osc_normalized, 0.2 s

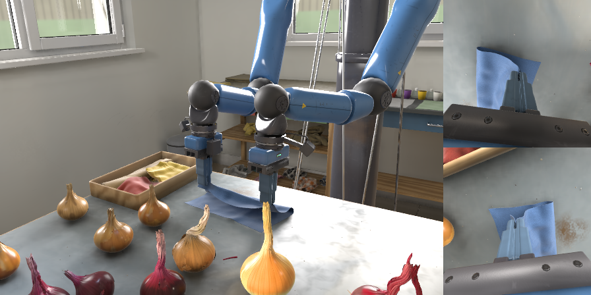R 545 -181 56, 6 0 -100, -100 7 -6, 2. L 560 21 62, 7 0 -100, 100 -6 7, 2. Base. Camera 1262 435 452, -75 -58 -31, -60 80 -3

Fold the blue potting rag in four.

[0.058, -0.006, -0.054, -0.007, 0.036, 0.001, 0.94, 0.065, -0.005, -0.054, -0.006, 0.039, 0.001, 0.94, 0.000, 0.000, 0.000]
